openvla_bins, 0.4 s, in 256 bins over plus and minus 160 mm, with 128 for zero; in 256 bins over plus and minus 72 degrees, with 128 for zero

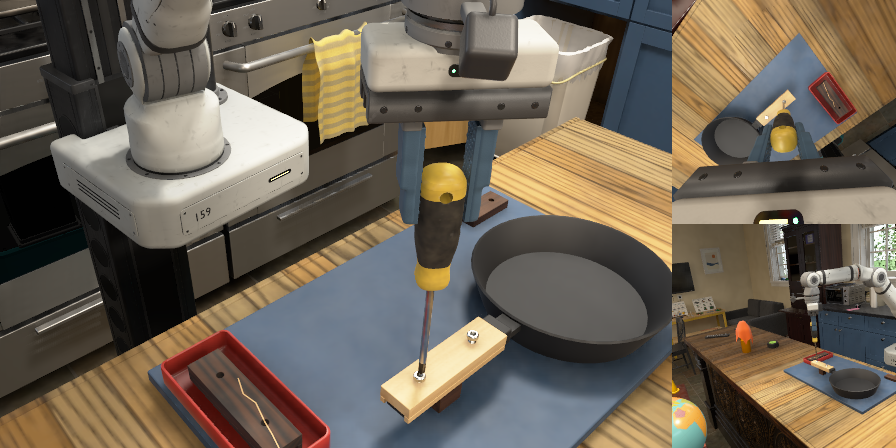R 72 -16 469, 0 82 58, -100 4 -6, 31. Camera 508, 0 -81 -58

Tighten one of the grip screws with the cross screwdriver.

129 128 128 128 54 76 51
